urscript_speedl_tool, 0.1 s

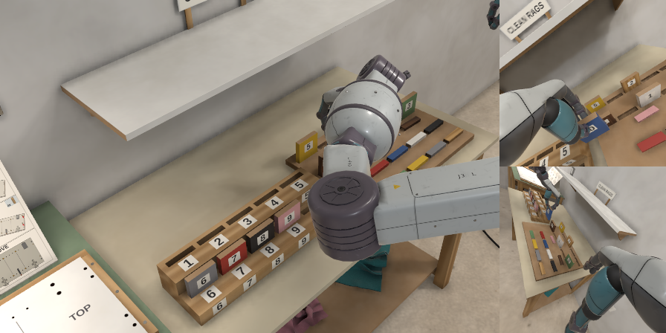R 740 743 1473, -1 100 0, -99 -1 13, 119, tips 21 -14 152, 30 130 154, 6 130 155. L 183 860 1156, -3 100 4, 67 5 -74, 10, tips 22 -44 153, 30 -74 154, 6 -75 154. Base. Camera 1824, -4 64 77, 100 7 0

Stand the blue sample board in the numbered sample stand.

speedl(in_tool([0.000, 0.000, 0.000, 0.00, 0.00, 0.00]), a=5) # right
rq_move(0) # right
set_thumb([0.000, 0.000, 0.000]) # right
set_index([0.000, 0.000, 0.000]) # right
set_middle([0.000, 0.000, 0.000]) # right
speedl(in_tool([-0.250, 0.086, 0.038, 0.05, 0.01, 0.01]), a=5) # left
rq_move(255) # left
set_thumb([0.000, 0.000, 0.000]) # left
set_index([0.000, 0.000, 0.000]) # left
set_middle([0.000, 0.000, 0.000]) # left
set_base([0.000, 0.000, 0.00])
